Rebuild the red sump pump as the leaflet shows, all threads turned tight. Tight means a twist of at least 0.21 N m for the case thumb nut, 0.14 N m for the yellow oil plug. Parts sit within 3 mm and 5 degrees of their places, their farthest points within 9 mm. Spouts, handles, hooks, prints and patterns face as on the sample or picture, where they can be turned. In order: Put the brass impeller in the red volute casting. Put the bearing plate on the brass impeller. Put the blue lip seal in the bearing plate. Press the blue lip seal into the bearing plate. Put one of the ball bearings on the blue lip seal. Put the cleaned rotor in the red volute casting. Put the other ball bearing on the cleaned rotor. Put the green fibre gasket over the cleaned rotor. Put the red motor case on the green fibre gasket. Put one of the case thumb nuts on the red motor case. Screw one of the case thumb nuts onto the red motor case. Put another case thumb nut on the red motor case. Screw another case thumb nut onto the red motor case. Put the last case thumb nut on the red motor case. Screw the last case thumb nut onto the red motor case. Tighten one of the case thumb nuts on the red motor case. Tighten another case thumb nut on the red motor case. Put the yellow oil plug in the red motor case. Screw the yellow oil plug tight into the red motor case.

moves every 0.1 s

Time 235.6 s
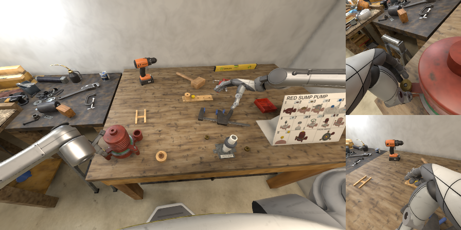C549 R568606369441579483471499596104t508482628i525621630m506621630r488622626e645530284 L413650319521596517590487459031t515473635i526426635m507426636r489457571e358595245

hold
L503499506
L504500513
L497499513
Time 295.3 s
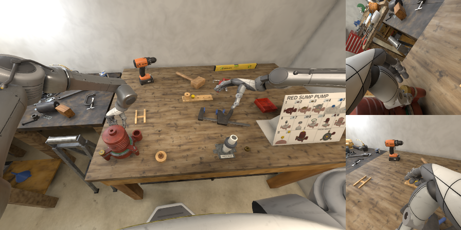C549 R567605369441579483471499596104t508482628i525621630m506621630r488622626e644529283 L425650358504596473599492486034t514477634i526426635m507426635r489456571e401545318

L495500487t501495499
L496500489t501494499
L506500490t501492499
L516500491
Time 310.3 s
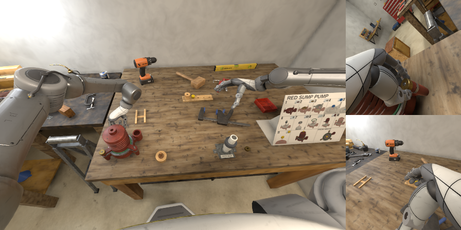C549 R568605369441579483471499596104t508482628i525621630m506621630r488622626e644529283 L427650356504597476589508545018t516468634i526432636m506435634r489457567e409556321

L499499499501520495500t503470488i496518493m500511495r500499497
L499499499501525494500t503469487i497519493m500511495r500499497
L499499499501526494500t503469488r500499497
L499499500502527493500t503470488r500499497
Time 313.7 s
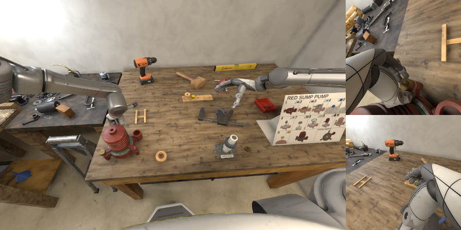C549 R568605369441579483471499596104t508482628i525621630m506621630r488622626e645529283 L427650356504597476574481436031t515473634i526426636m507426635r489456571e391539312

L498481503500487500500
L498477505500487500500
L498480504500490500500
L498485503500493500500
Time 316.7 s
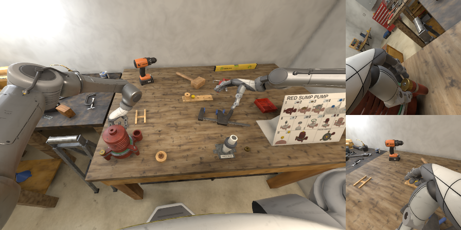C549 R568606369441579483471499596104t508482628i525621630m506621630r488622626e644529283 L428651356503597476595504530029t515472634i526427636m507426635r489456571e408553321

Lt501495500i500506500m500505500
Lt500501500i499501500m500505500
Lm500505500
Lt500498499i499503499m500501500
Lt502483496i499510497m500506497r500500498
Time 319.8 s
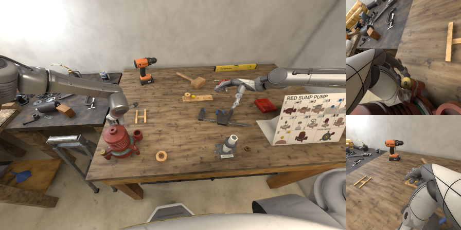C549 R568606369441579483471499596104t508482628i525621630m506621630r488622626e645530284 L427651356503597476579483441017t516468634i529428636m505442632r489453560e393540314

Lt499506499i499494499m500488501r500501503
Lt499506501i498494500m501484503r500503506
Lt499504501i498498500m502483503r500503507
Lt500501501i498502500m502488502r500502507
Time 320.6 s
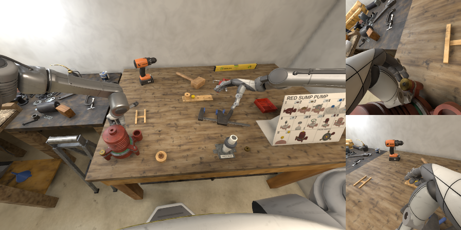C549 R568606369441579483471499596104t508482628i525621630m506621630r488622626e645529284 L428651356504597476578483440032t515473634i526426635m507425635r489457570e393540313

Lm500501500
hold
L499499500500490503500e510502506
L498499500501472507500
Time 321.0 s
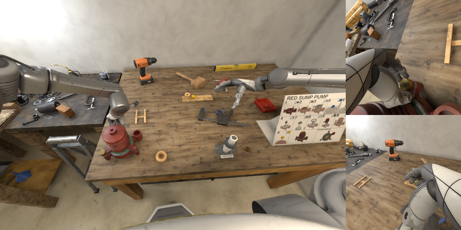C549 R568606369441579483471499596104t508482628i525621630m506621630r488622626e645529283 L427651356504597476580483442031t515473634i526426635m507426635r489457571e394540314

L498499500500460510500
L499500500499456511500
L500500500498455511500
L500500498498455510500
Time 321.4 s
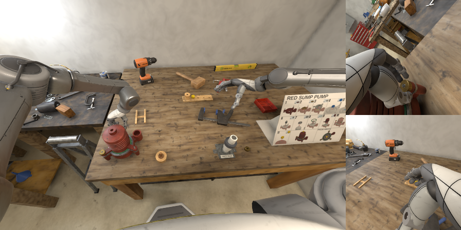C549 R568606369441579483471499596104t508482628i525621630m506621630r488622626e644529283 L427650357503597478600499506031t515473634i526426635m507426635r489457571e404548319

L500500498499466507500
L499500498499485504500
L499499498500497501500
hold
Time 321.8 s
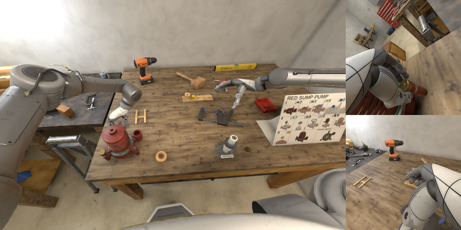C549 R568606369441579483471499596104t508482628i525621630m506621630r488622626e645529283 L427651357503597477593506537031t515473634i526426635m507426635r489457571e409554320

hold
Lt500497500i500504500m500503500
Lt501496500i500505500m500504500
Lt501496500i500505500m500504500
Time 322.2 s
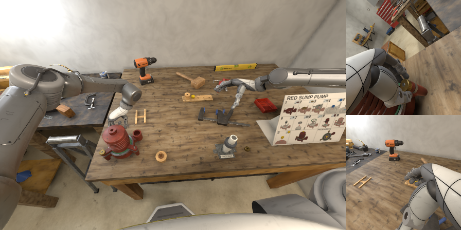C549 R568606369441579483471499596104t508482628i525621630m506621630r488622626e644529283 L427651357503597478593506537026t515471634i526429635m507428635r489457571e408554321

Lt501496500i500505500m500504500
Lt500501500i499501500m500504500
Lt500499500i499501500m499500500
Lt501484495i498508497m499506497r500500499
Lt504468488i498516494m499513494r500500497
Lt505459481i497521492m499518491
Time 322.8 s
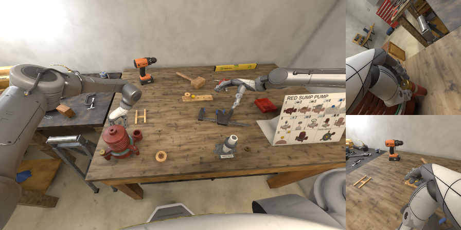C549 R568606369441579483471499596104t508482628i525621630m506621630r488622626e645529283 L427651357503597478593505536020t516468634i526432635m506431635r489456570e408554321

Lt504461482r500500497
Lt504461482i496521492m500518492r500500497
Lt504462483r500500497
L498499498500506499500t504463483r500500497
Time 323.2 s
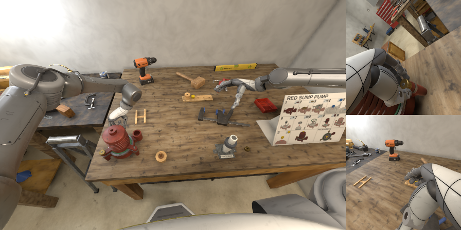C549 R567606369441579483471499596104t508482628i525621630m506621630r488622626e644529283 L427651357503597478593506536018t516467633i526432635m506432634r489456567e408554320

L498499498501517496500t504462483r500499497
L498499498501524494500t504462482r500499497
L498499498501526494500t504461482r500499497
L498499498501527494500t504461482m500516492
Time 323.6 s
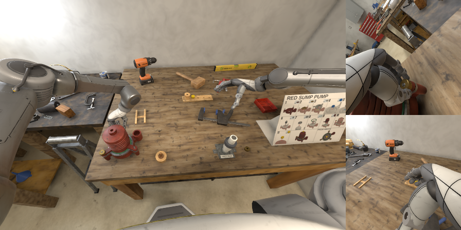C549 R567606369441579483471499596104t508482628i525621630m506621630r488622626e644529283 L427651356503598478600498506018t516467634i525433635m506434634r489455562e404549319

L498499499501528494500t504461482r500499498
L499499499501521495500t504461482m499515493
L499499499500510497500t504461482r500498499
Lt504460481
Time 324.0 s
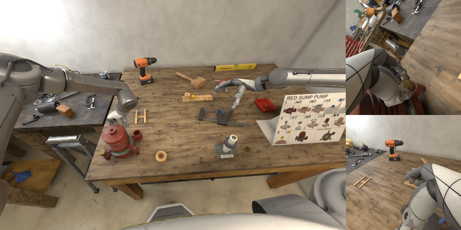C549 R567606369441579483471499596104t508482628i525621630m506621630r488622626e644529284 L427651357503598478597492478018t516468634i525433635m505434634r489454560e400544318

L499499499500501499500t503460481
Lt503461481m501514493
Lt501479493i499511497m501507497
Lt500501500i500501500m500501500
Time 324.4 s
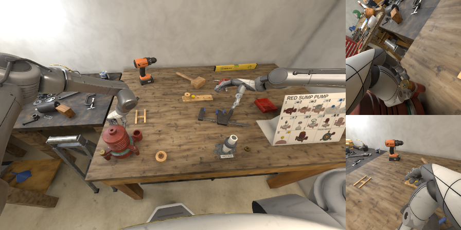C549 R567606369441579483471499596104t508482628i525621630m506621630r488622626e644529283 L427651357503598478597492477019t516468634i526432635m506434634r489453560e400544317

Li500499500m499500500
Lm499499500
Lt500499500i500499500
Lt500500499i500499500m500498500
Lt499504500i499495500m500495500
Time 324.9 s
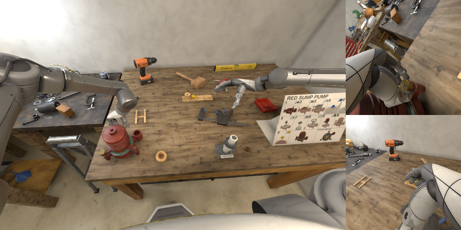C549 R568606369441579483471499596104t508482628i525621630m506621630r488622626e644529283 L427650357503598478597492477023t515471634i526430635m505432634r489453560e400544317

Li500494500m501492501r500502505
Lm502494501
Lt500500501i501499500m502498501r500501506
Lt500499500i500501500r500501506
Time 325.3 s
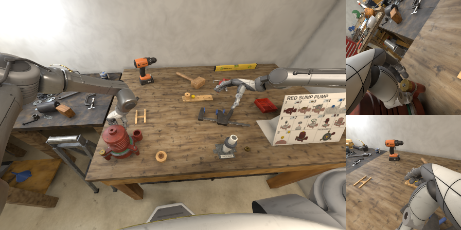C549 R568606369441579483471499596104t508482628i525621630m506621630r488622626e645529283 L427650357503597478597492477033t514474635i526425635m506426635r489455566e400544317

Lr500501505
Lr500501504
Lr500501502
hold
L498499498500489502500
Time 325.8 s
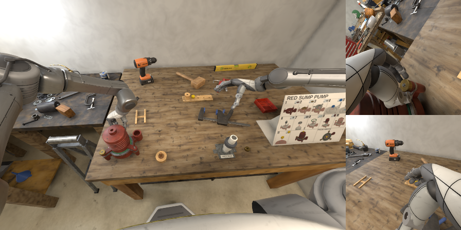C549 R568606369441579483471499596104t508482628i525621630m506621630r488622626e644529283 L427650357503597478597492477031t515473634i525426635m507426635r489457571e400544317

L498499498499469507500
L499500499498456510500
L500500500498451511500
L500500499498462509500
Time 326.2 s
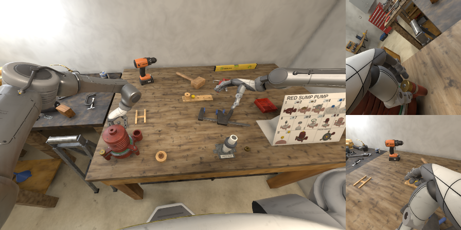C549 R568606369441579483471499596104t508482628i525621630m506621630r488622626e644529283 L427650357503597478594505535031t515473634i525426635m507426635r489457571e407553320

L499500498499483504500
hold
hold
L500499498500500500500
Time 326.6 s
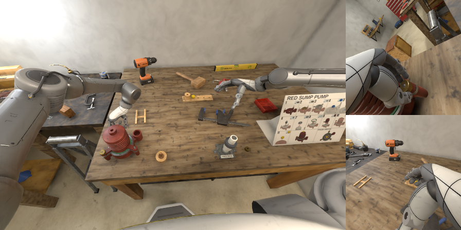C549 R568606369441579483471499596104t508482628i525621630m506621630r488622626e645529283 L427651356503597478587509549031t515473634i525426635m507426635r489457571e409556321

hold
hold
hold
Lt500498500i500502500m500502500
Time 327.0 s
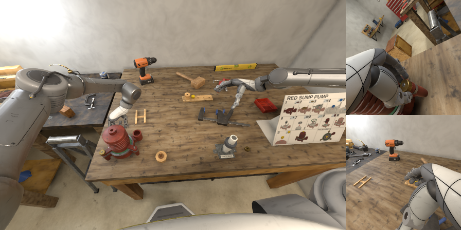C549 R568606369441579483471499596104t508482628i525621630m506621630r488622626e644529283 L427651356503597477587509549031t515473634i525426635m507426635r489457571e409556321

Lt501495500i500505500m500505500
Lm500505500
L499499499t500501500i500505500m500505500
Lt500501500i500505500m500505500
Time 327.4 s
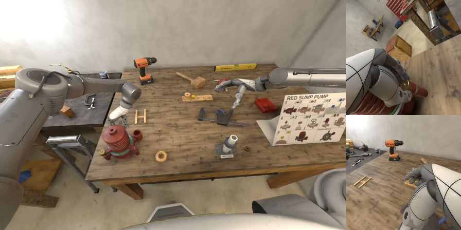C549 R568606369441579483471499596104t508482628i525621630m506621630r488622626e644529283 L427651356503597477587509549024t515471634i525431636m507431636r489457571e409556321

Li500505500m500505500
Lt501486497i499506498m500506497
Lt504462485i497516493m499516491r500499497
Lt508444468i496526486m498525484r500500497
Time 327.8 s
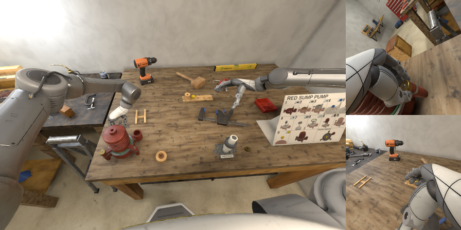C549 R568606369441579483471499596104t508482628i525621630m506621630r488622626e645529283 L427651356503597477587509549020t515470634i525434635m507434635r489457571e409556321

Lt509442463i495530485m498528483r500500497
Lt509443463i496531484m498529482r500500497
Lt509444464i497533484r500500497
L498499499500502500500t509444464i494531485r500500497
